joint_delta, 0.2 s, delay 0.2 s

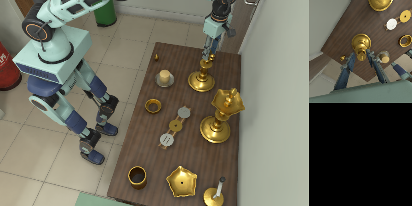R joints -15 57 14 50 -12 74 53, 652 241 209, 1 1 -100, -45 -89 -1, 42. Torso joints 405. Base. Camera 676 -526 932, -19 51 -84, 94 34 -1

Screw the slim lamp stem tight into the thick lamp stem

R541512603501409509044500 B500500500
